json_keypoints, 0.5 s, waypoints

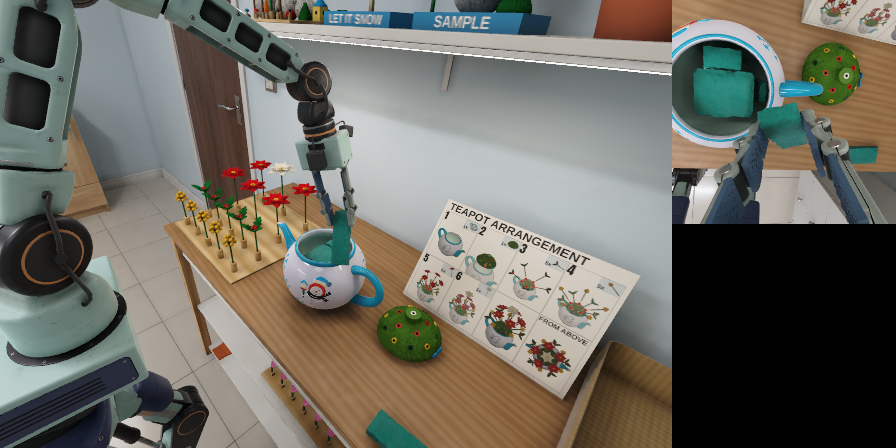R 532 -45 301, 15 -20 -97, 48 -84 25, 39. Base. Camera 136 -513 666, 54 65 -53, 78 -62 4
{"arm": {"points": [513.3, -21.1, 417.2, 517.8, -20.8, 293.8, 545.8, -70.1, 308.6]}, "base": [0.0, 0.0, 0.000]}

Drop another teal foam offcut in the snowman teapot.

{"arm": {"points": [494.0, 12.8, 417.1, 521.7, 47.0, 301.8, 531.8, -9.5, 301.9]}, "base": [0.0, -0.4, -0.001]}
